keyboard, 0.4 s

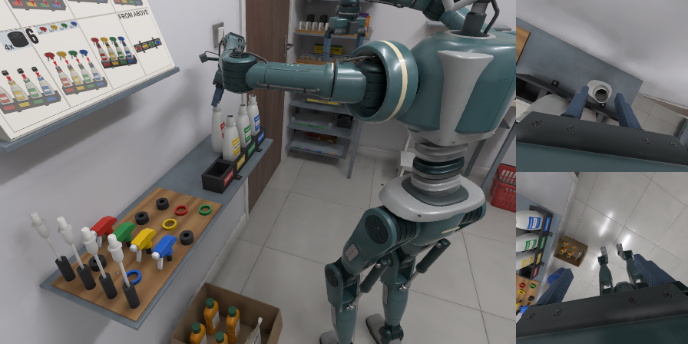R 289 256 1081, 0 100 0, 94 0 33, 110. L -149 410 1067, -35 94 4, 14 1 99, 48. Base. Camera 611, 0 56 83, 100 -1 0

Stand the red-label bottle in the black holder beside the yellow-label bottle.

L> f13 q1
